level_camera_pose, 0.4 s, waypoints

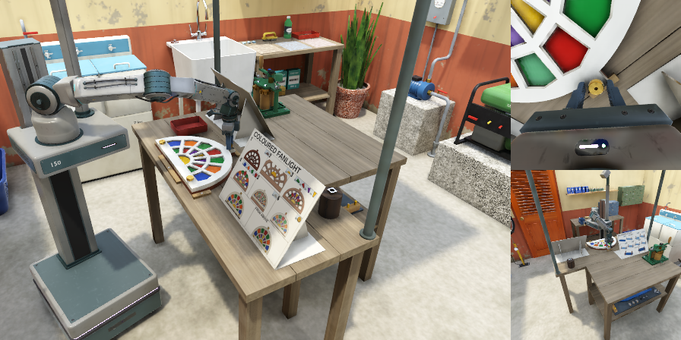R -94 818 1527, 0 100 -1, 13 1 99, 40. Base. Camera 870, 1 53 85, 100 -3 0
R476705632500600499513501599040 B500500500

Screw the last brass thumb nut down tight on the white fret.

R477704632500600499584500554014
